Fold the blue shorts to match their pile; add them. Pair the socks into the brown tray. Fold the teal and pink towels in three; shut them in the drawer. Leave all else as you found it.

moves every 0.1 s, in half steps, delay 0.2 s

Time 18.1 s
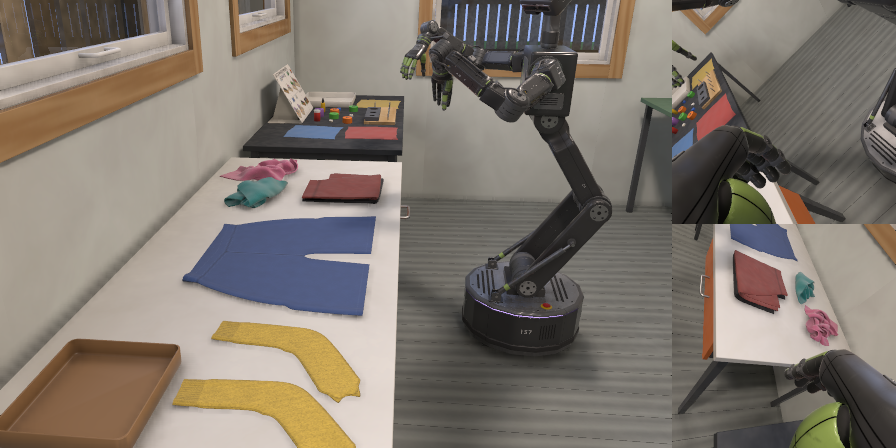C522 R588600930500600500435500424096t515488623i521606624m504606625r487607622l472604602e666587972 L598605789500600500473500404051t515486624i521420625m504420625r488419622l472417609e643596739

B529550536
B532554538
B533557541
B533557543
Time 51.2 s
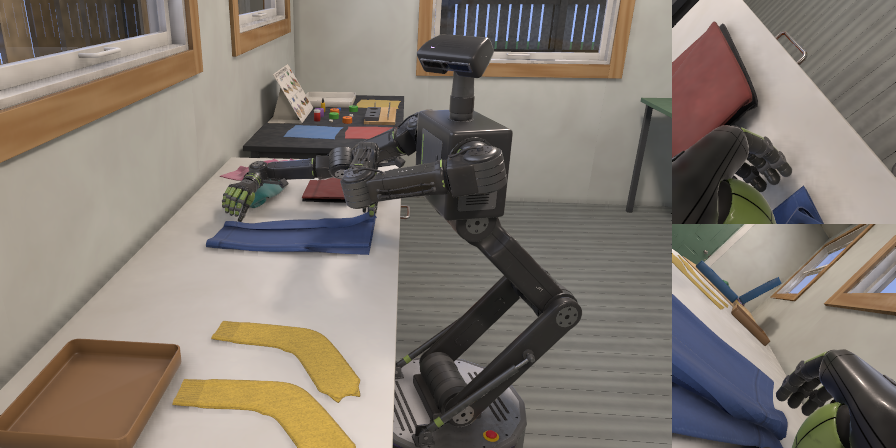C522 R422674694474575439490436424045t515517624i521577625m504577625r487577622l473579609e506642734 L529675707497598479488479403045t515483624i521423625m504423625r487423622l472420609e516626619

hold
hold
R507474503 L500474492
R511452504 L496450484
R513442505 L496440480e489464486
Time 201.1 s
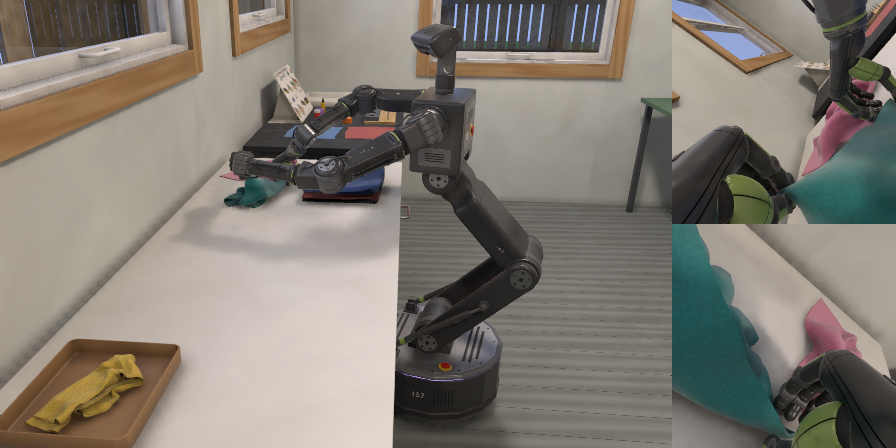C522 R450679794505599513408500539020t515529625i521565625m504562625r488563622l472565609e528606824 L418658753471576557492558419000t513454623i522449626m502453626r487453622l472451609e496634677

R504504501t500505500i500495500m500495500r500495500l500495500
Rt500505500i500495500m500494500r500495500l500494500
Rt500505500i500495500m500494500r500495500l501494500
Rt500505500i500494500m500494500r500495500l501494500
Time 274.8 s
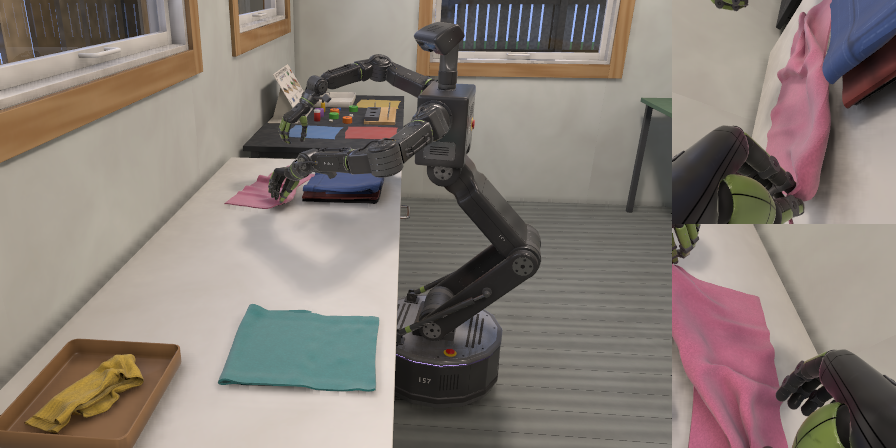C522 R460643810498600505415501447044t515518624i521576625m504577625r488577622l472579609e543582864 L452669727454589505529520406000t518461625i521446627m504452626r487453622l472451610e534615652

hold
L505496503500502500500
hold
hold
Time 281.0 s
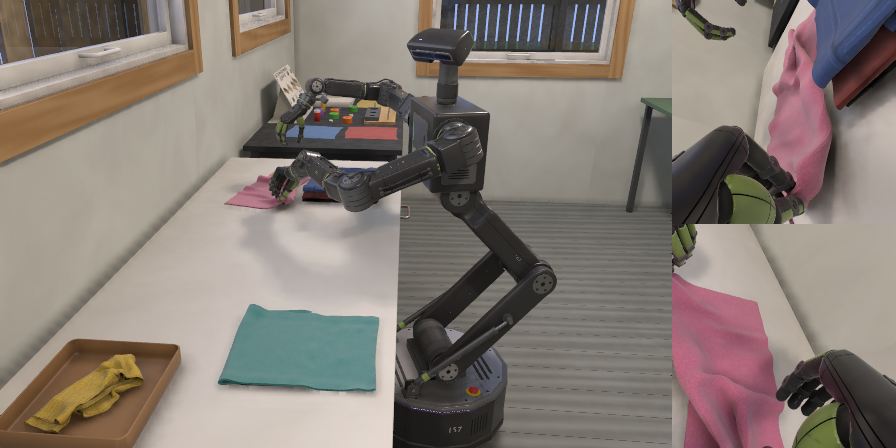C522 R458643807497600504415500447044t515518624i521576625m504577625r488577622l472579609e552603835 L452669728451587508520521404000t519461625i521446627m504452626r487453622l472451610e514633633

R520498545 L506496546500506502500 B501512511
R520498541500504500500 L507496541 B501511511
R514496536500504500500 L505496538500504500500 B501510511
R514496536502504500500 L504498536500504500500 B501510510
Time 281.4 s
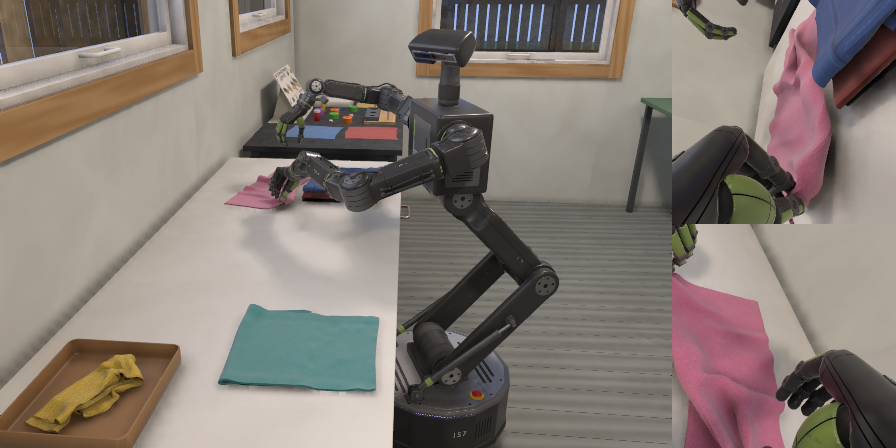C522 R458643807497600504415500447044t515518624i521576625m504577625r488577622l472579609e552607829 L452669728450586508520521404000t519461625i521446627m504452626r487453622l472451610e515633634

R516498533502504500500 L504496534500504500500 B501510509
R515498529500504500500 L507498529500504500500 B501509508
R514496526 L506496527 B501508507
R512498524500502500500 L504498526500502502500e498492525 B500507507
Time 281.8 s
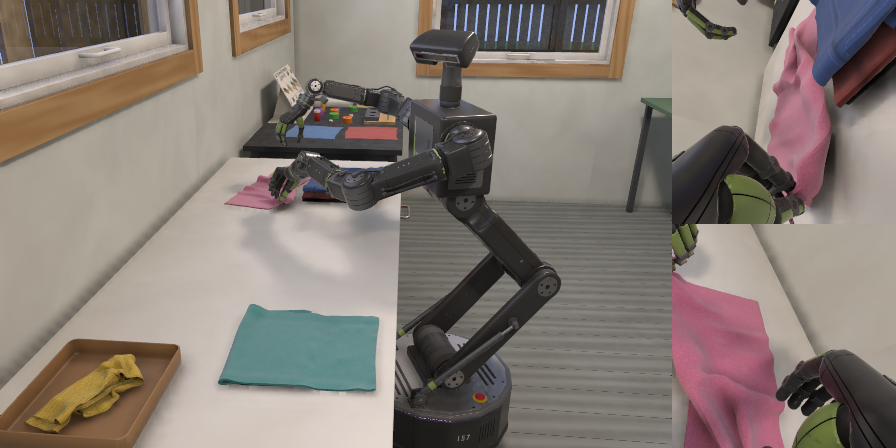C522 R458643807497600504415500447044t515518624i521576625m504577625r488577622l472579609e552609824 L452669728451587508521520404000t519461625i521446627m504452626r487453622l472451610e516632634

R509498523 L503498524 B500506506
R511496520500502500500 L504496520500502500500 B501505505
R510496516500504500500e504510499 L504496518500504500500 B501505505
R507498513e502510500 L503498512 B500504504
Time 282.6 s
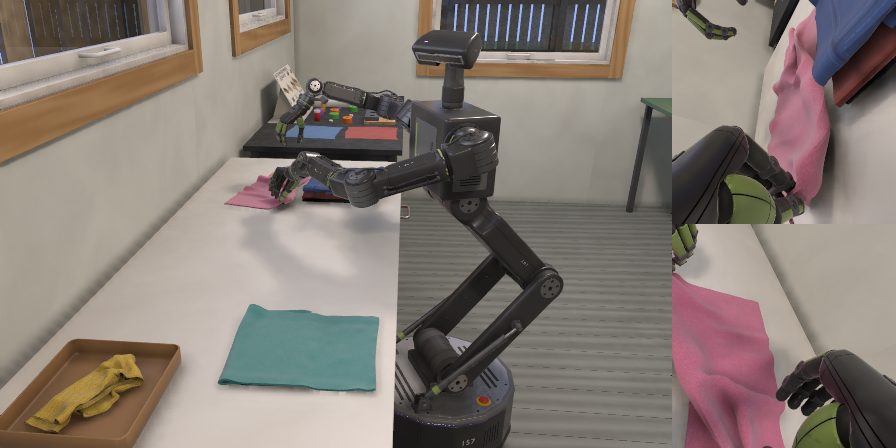C522 R458642807497600504415500447044t515518624i521576625m504577625r488577622l472579609e551612818 L452669728450586508520521404000t519461625i521446627m504452626r487453622l472451610e518631635

R502496500
hold
hold
hold
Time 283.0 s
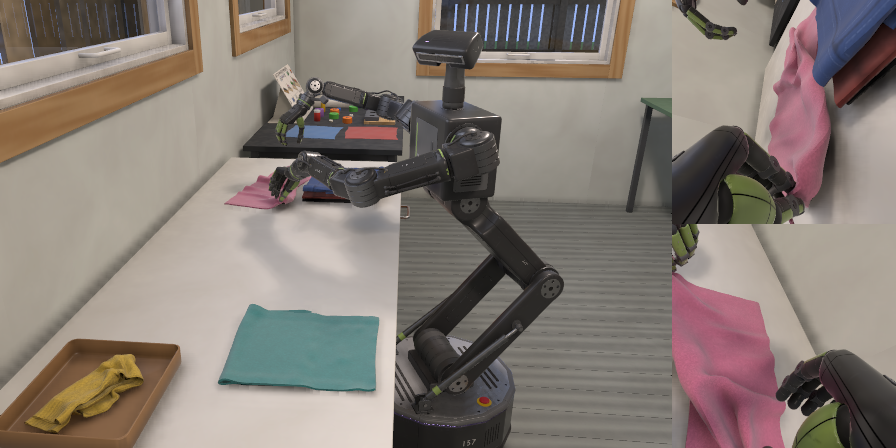C522 R458643806497600504416500446044t515518624i521576625m504577625r488577622l472579609e551612818 L452669728450586508521521404000t519461625i521446627m504452626r487453622l472451610e519631635

hold
R475504473
R449510448
R439512440500502500500
R439512440
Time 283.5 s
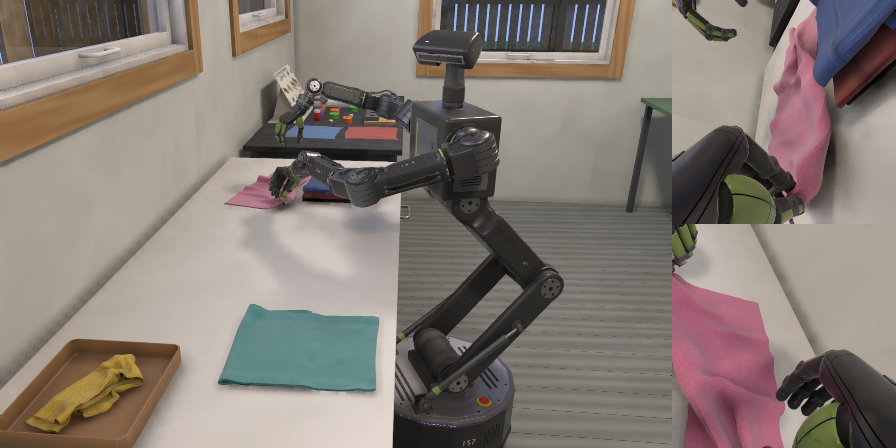C522 R456643805497600504416500446044t515518624i521576625m504577625r488577622l472579609e549610817 L452669728450586508521521404000t519461625i521446627m504452626r487453622l472451610e519631635

R441512440500502502500
R443512439500502502500
R441512440
R441512440e436466461
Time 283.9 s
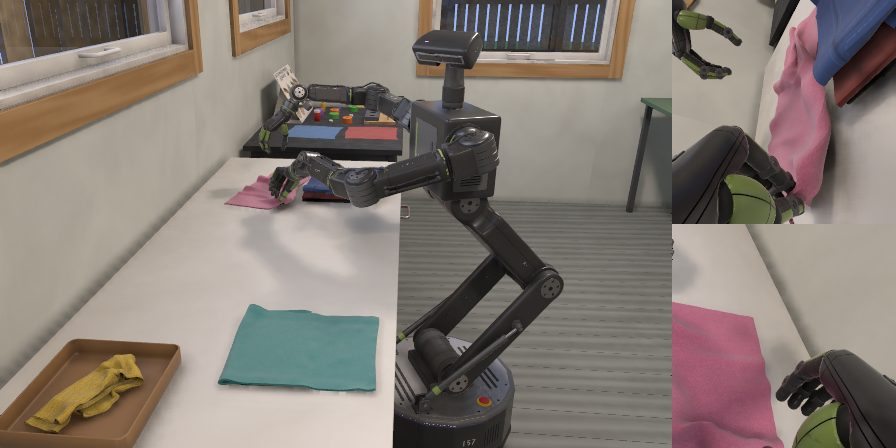C522 R442647791498600504415500447044t515518624i521576625m504577625r488577622l472579609e537602813 L452669728450586508521521404000t519461625i521446627m504452626r487453622l472451610e519631635

R441512440500502502500e435472457
R442508442
R441512440500502500500
R444514441
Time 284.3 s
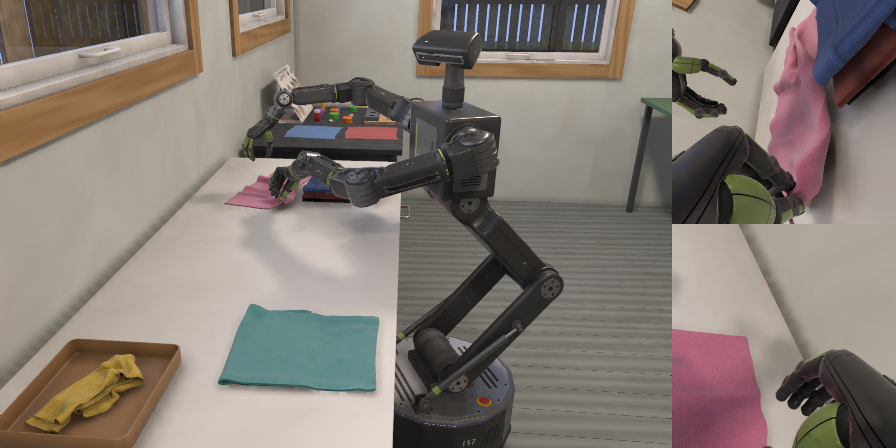C522 R428650779497600504414500448044t515518624i521576625m504577625r488577622l472579609e523595805 L452669728450586508521521404000t519461625i521446627m504452626r487453622l472451610e519631635

R456528440
R470544441
R476550440
R476550442
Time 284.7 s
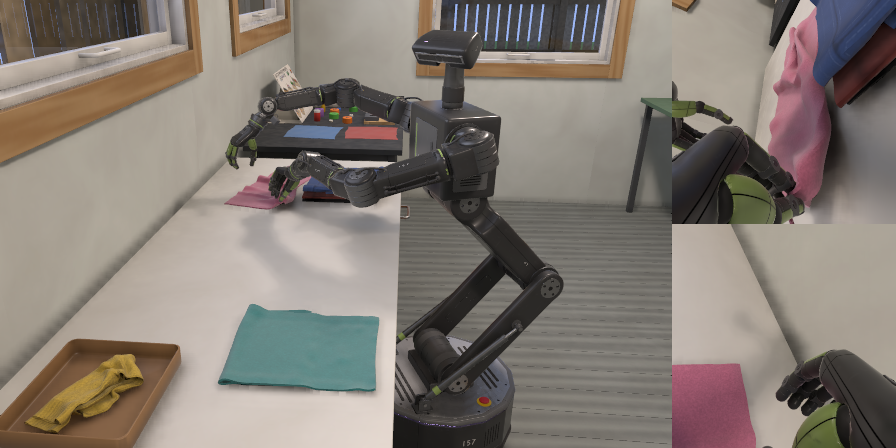C522 R416655766498600504414501449044t515518624i521576625m504577625r488577622l472579609e510595794 L452669728450586508521521404000t519461625i521446627m504452626r487453622l472451610e519631635

R475550442e460520450
R477548444
R488528464
hold
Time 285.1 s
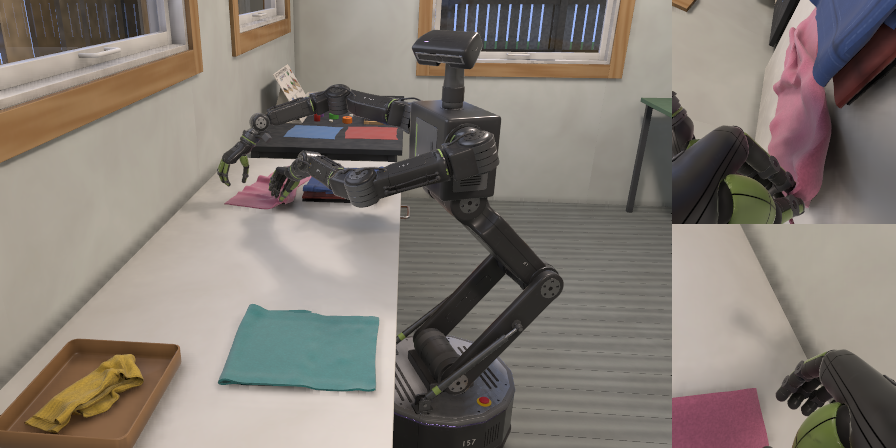C522 R410667753498600504414500449044t515518624i521576625m504577625r488577622l472579609e502599784 L452669728450586508521521404000t519461625i521446627m504452626r487453622l472451610e519631635

R504496499
hold
hold
hold
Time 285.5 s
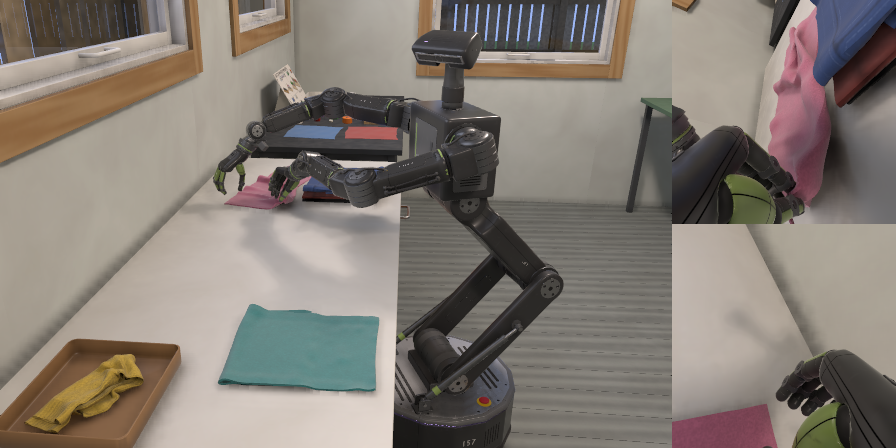C522 R408671748497600504414500449044t515518624i521576625m504577625r488577622l472579609e499600780 L452669728450586508521521404000t519461625i521446627m504452626r487453622l472451610e519631636

R503496497
R503494495
hold
R503496497
hold
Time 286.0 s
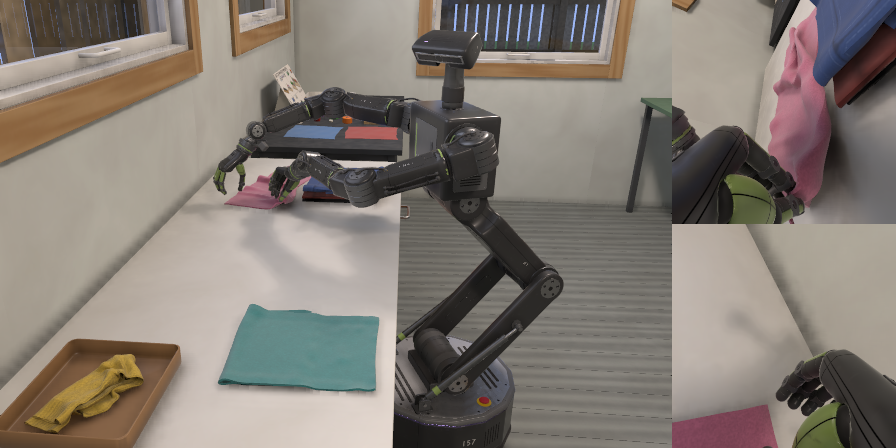C522 R408671748497600504414500449044t515518624i521576625m504577625r488577622l472579609e499600780 L452669728450586508521521404000t519461625i521446627m504452626r487453622l472451610e519631636

hold
R504498499
R504502499
R502506502
R502508502
R502508502500502500500
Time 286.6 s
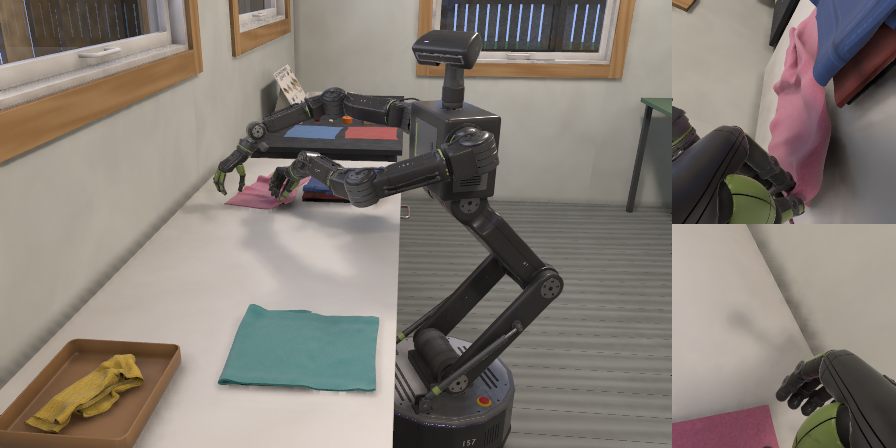C522 R408671748497600504414500449044t515518624i521576625m504577625r488577622l472579609e499600780 L452669728450586508521521404000t519461625i521446627m504452626r487453622l472451610e519631636

R502508502
R502508502
R502508500
R502506502
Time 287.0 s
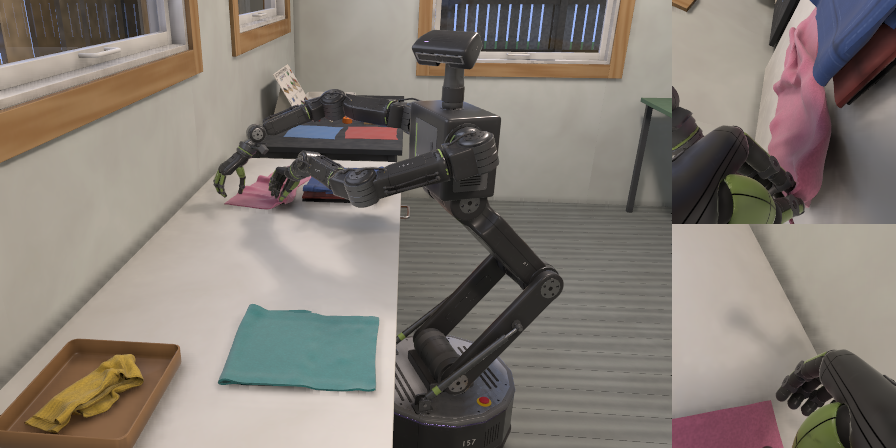C522 R408674749498600504414500450044t515518624i521576625m504577625r488577622l472579609e499602780 L452669728450586508521521404000t519461625i521446627m504452626r487453622l472451610e519631636

R504506501
R504508501
R504508499
R502506498
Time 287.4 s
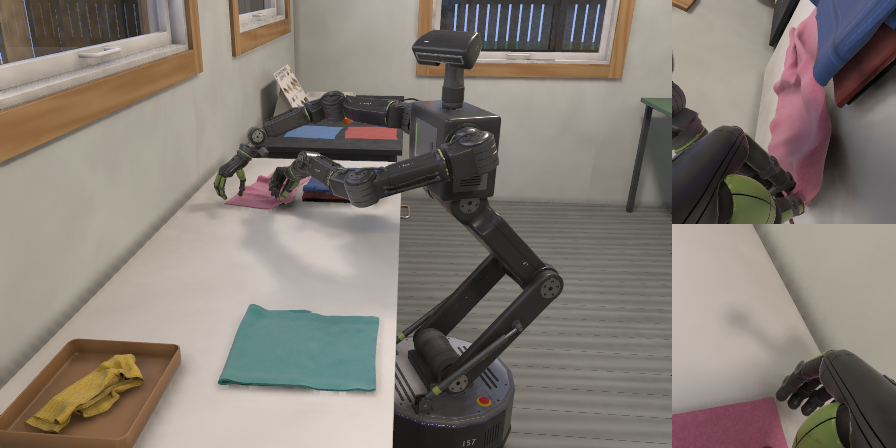C522 R408676749498600504414500450044t515518624i521576625m504577625r488577622l472579609e499603780 L452669728450586508521521404000t519461625i521446627m504452626r487453622l472451610e519631636

R502506498
R503506497
R504506499
R504506499
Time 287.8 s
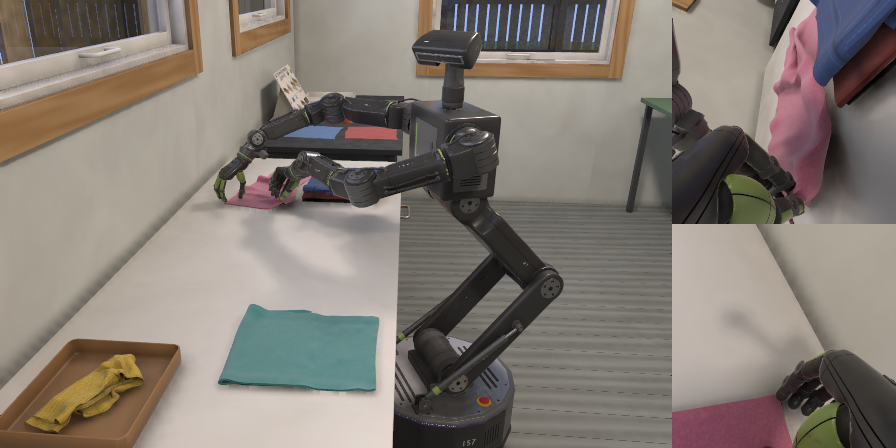C522 R408678749498600504414500450044t515518624i521576625m504577625r488577622l472579609e499605779 L452669728450586508521521404000t519461625i521446627m504452626r487453622l472451610e519631636

R503506497
R504508499
R504496499
hold
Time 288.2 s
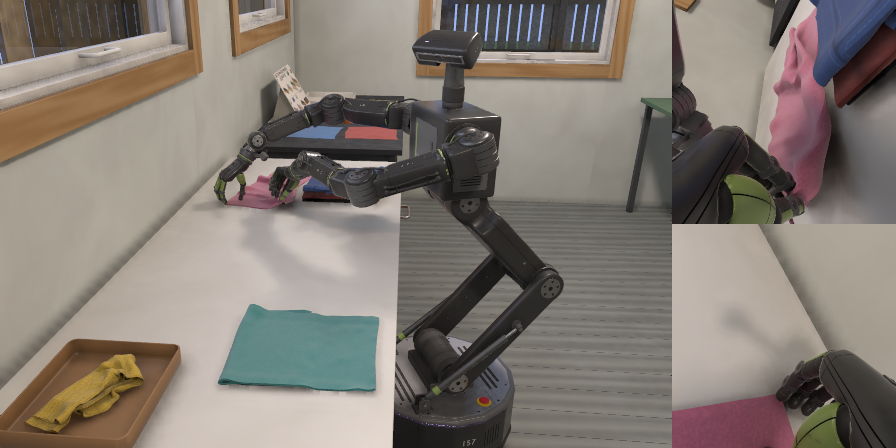C522 R408680749497600504414500450044t515517624i521576625m504577625r488577622l472579609e498606779 L452669728450586508521521404000t519461625i521446627m504452626r487453622l472451610e519631636

hold
hold
hold
hold
hold
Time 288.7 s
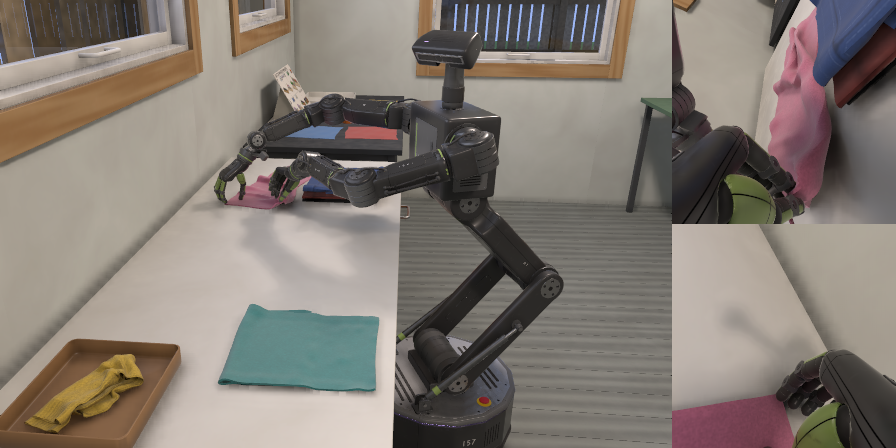C522 R408679749498600504414500450044t515517624i521576625m504577625r488577622l472579609e499606779 L452669728450586508521521404000t519461625i521446627m504452626r487453622l472451610e519631636

R502500500
R502502500
R503504497
hold
R504504499
hold
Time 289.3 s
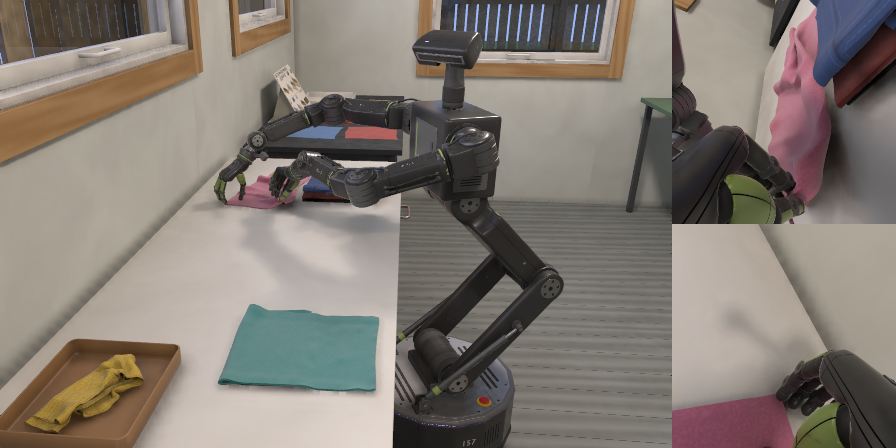C522 R408680749497600504414500450044t515517624i521576625m504577625r488577622l472579609e498606779 L452669728450586508521521404000t519461625i521446627m504452626r487453622l472451610e519631636

R504506499i500501501
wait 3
Rt500504500i500495500m500497500r500496500l500496500
Rt500505500i500493500m500495500r500495500l500495500
R506506501502500500500t500505500r500495500l500495500
Rt500505500i500493499m500495500r500495500l500495500
R509506502t500505500i500493499m500495500r500495500l500495500
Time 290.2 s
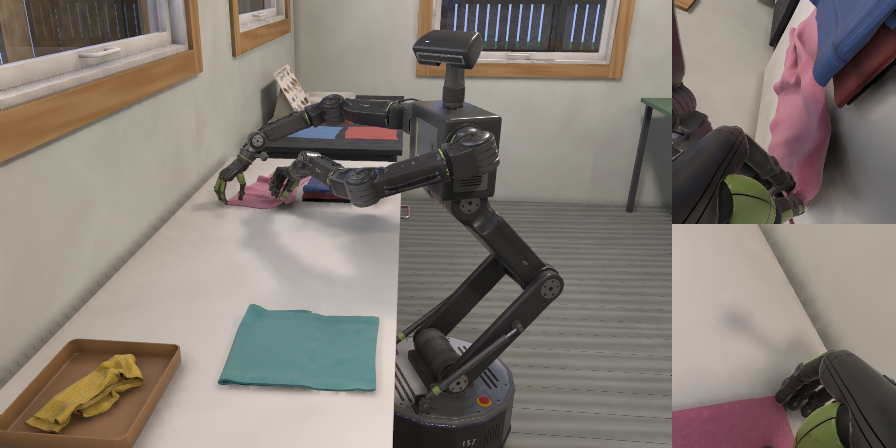C522 R408680749497600504414500450040t515519624i521573626m504574625r488574622l472576609e498606779 L452669728450586508521521404000t519461625i521446627m504452626r487453622l472451610e519631636

R509506502t500505500i500494500m500495500r500495500l500495500
R509506502t500505500i500495500m500495500r500495500l500495500
Rt500506500i500495500m500495500r500495500l500495500
R507506503t500506500i500494500m500495500r500495500l500495500
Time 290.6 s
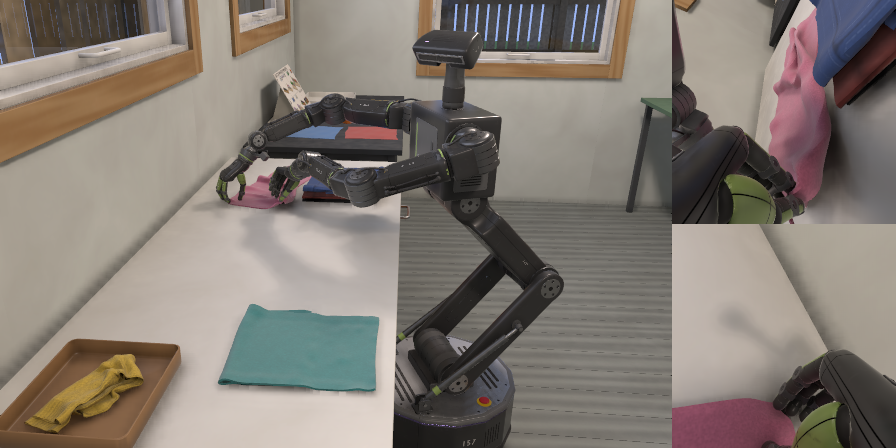C522 R409680750497600505414500450028t515523625i521565625m504568625r488567622l472569609e499606780 L452669728450586508521521404000t519461625i521446627m504452626r487453622l472451610e519631636

R509506502t501506500i500495500m500495500r500495500l500495500
Rt501506500i500494500m500495500r500495500l500495500
R507506503t501507500i500494500m500495500r500495500l500495500
R509506502t500507500i500494500m500495500r500495500l501495500
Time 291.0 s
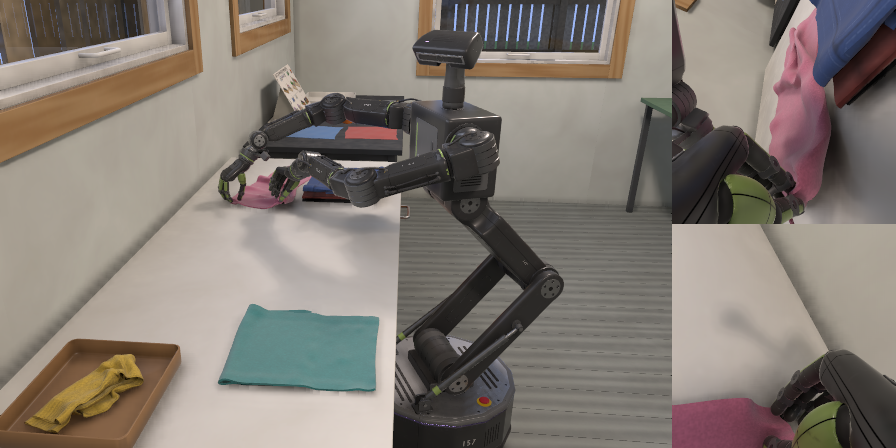C522 R409680750497600505414500450017t514528625i521559626m504561625r488561622l472563609e499606781 L452669728450586508521521404000t519461625i521446627m504452626r487453622l472451610e519631636

Rt500507499i500494499m500495500r500495500l501495500
R508506500t500508499i500493499m500495500r500494500l500495500
Rt500507500m500494500r500494500l500495500
Rt500503500i500495499m500494500r500494500l500495500
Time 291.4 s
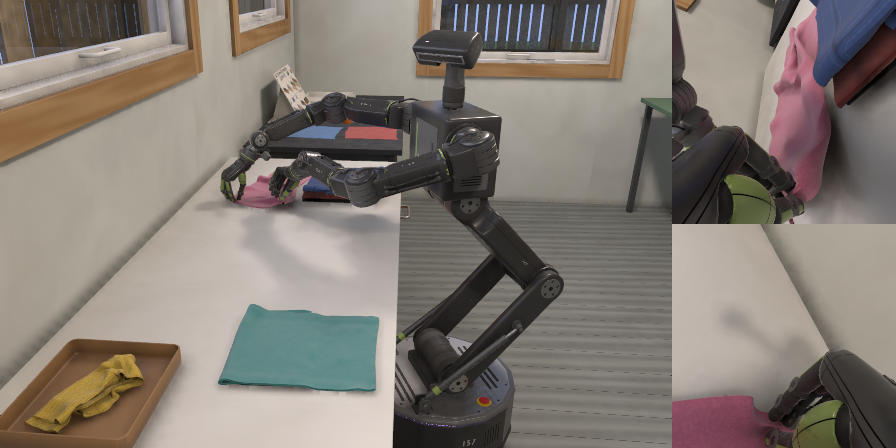C522 R410680751497600505414500450005t515534625i521552626m504555626r488555622l473556609e500605781 L452669728450586508521521404000t519461625i521446627m504452626r487453622l472451610e519631636

Rt500502499i500499499m500494499l500496500
Rt502517495i499492497m500496498
Rt503531488i498485494m501493496
Rt506542479i498479490m501491494
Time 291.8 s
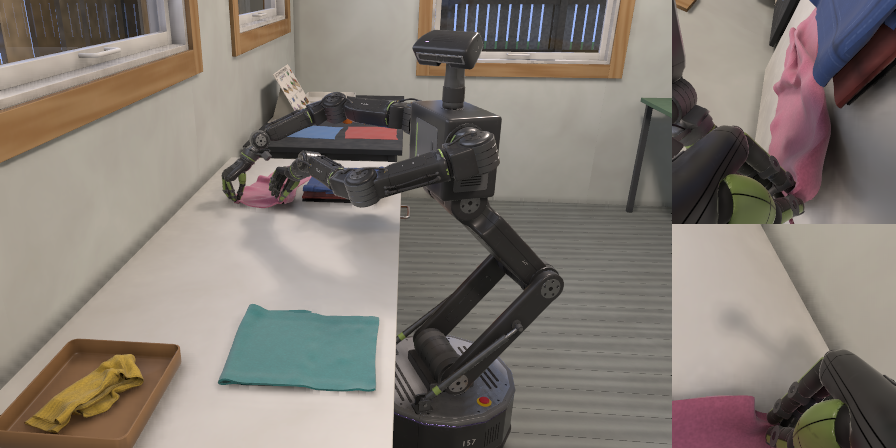C522 R410680751497600505414500450000t514535626i521550625m504550626r487547622l472550609e500605782 L452669728450586508521521404000t519461625i521446627m504452626r487453622l472451610e519631636

Rt505541479m501490494
Rt507532482i496486492
Ri498485492
hold
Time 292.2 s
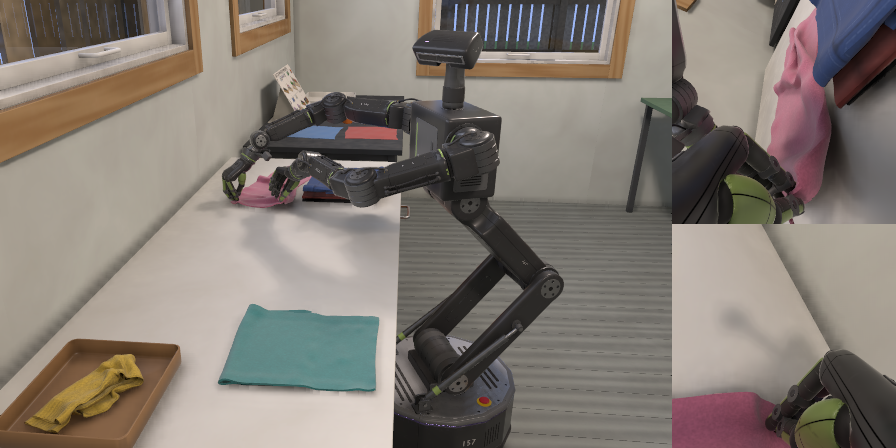C522 R410680751497600505414500450000t512548622i521543623m505550626r487547622l472549609e500605782 L452669728450586508521521404000t519461625i521446627m504452626r487453622l472451610e519631636

hold
R506496499 L502492498
R506486499 L499486496e494480499
R506480499 L499482496e493474497
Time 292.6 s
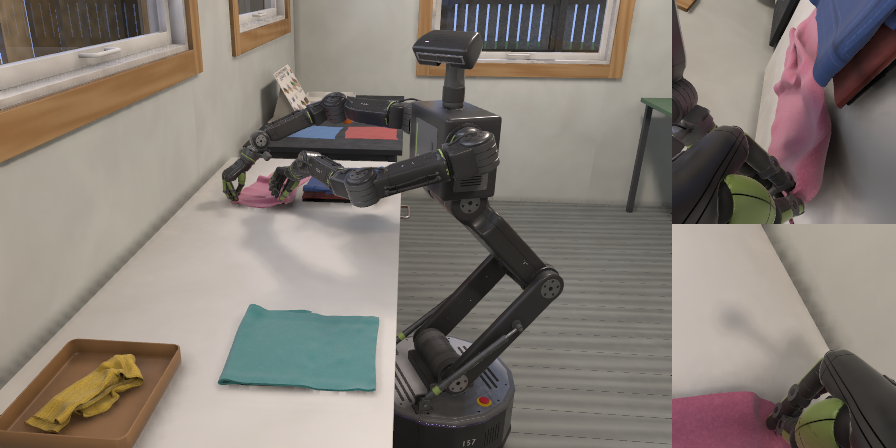C522 R410680751497600505414500450000t513549622i521544624m507552627r487547622l472549609e500605782 L452669728450586508521521404000t519461625i521446627m504452626r487453622l472451610e519631636

R504474499t507528484 L501482496e494478499
R506474501 L503480495
R506472501498498500500 L501480494
R506462501497500503500 L498470492500500498500
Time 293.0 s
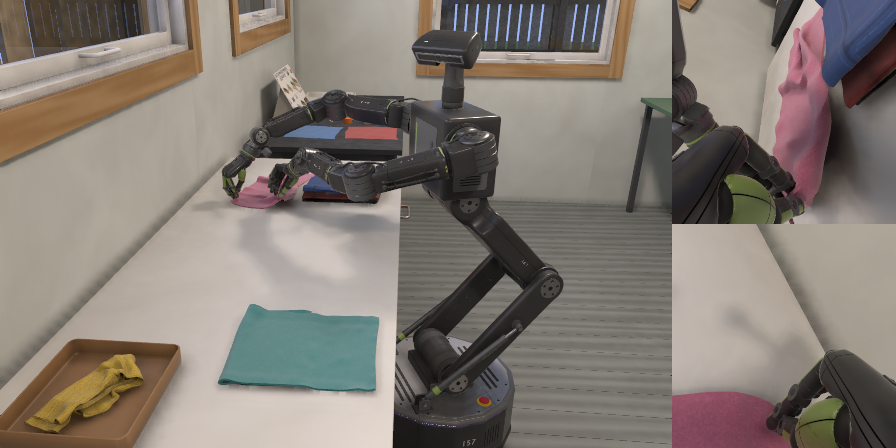C522 R411676751497600505414500450000t512549622i521544624m508553628r487547622l472549609e501603783 L452666727450586508521521404000t519461625i521446627m504452626r487453622l472451610e517626635

R509452502497500505500 L495462489e493464495
R512446506497502507500 L493456487501500496500e491454496
R513446505497502507500 L493454485501500496500e493460497
R511448504497502507500t504504499i500501500m496495497r500504500l500502500 L493456485499502496500
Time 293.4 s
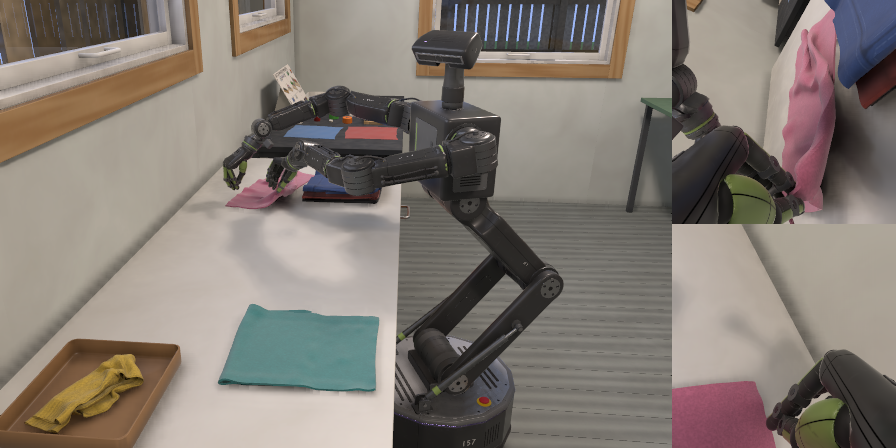C522 R412668752495600503414497449000t512549622i521544624m508553628r487547622l472549609e503600786 L450659725451587508521520404000t519461625i521446627m504452626r487453622l472451610e516622633

R509446504497502505500t504501499i501502501m496496497l500504500 L493456485499502496500
R511448504497502505500t503497500i502503501m497497498 L493458487501500494500e497472505
R511448504497502507500t503500499i501501501 L493456487501500494500e497462505
R511448504497500507500t503495500i501504501m500499499 L493456487499502496500e497466507
